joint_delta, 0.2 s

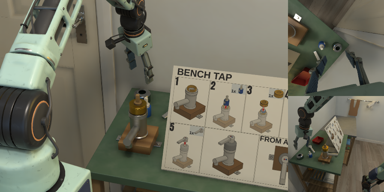R joints -9 56 -6 74 11 32 26, 726 72 148, 32 5 -95, 44 87 20, 76. Torso joints 442. Base. Camera -501 -497 918, 77 35 -54, 40 -91 -2

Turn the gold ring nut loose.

R464461435534566549700500 B500500500
